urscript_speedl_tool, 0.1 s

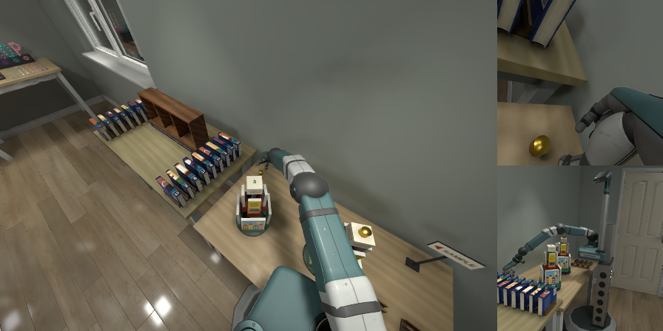R 103 794 661, 0 100 0, -12 0 99, 23, tips 15 20 124, 16 73 126, 6 43 74. Base. Head 37 50. Camera 873, 0 77 64, 100 0 0

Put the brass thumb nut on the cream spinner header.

speedl(in_tool([0.003, 0.001, 0.039, 0.00, 0.00, 0.00]), a=5)
rq_move(193)
set_thumb([0.000, 0.000, 0.000])
set_index([0.000, 0.000, 0.000])
set_middle([0.000, 0.000, 0.000])
set_base([0.000, 0.000, 0.00])
set_head([0.00, 0.00])
